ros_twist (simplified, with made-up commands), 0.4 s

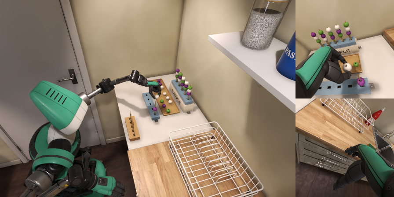R 400 -356 93, 0 0 -100, 100 0 0, 96, tips 15 -12 123, 21 106 124, 4 106 125, -13 107 122, -28 104 102. L 692 228 143, 26 -25 -93, -88 -45 -13, 13, tips 15 -25 124, 15 -63 125, 6 -44 67, -10 -42 59, -22 -41 54. Base. Camera 541 -723 988, 7 74 -67, 100 -9 0

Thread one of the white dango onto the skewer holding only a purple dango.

right_twist: {linear: {x: 0.000, y: 0.000, z: 0.000}, angular: {x: 0.00, y: 0.00, z: 0.00}}
right_gripper: {position: 0.096}
right_thumb: {thumb_x: 0.000, thumb_y: 0.000, thumb_z: 0.000}
right_index: {index_x: 0.000, index_y: 0.000, index_z: 0.000}
right_middle: {middle_x: 0.000, middle_y: 0.000, middle_z: 0.000}
right_ring: {ring_x: 0.000, ring_y: 0.000, ring_z: 0.000}
right_little: {little_x: 0.000, little_y: 0.000, little_z: 0.000}
left_twist: {linear: {x: -0.034, y: -0.014, z: 0.028}, angular: {x: 0.01, y: 0.00, z: -0.04}}
left_gripper: {position: 0.000}
left_thumb: {thumb_x: -0.002, thumb_y: 0.007, thumb_z: 0.001}
left_index: {index_x: -0.001, index_y: -0.005, index_z: 0.002}
left_middle: {middle_x: 0.000, middle_y: 0.000, middle_z: -0.002}
left_ring: {ring_x: 0.000, ring_y: 0.000, ring_z: 0.000}
left_little: {little_x: 0.000, little_y: 0.000, little_z: 0.000}
cmd_vel: {linear: {x: 0.000, y: 0.000}, angular: {z: 0.000}}
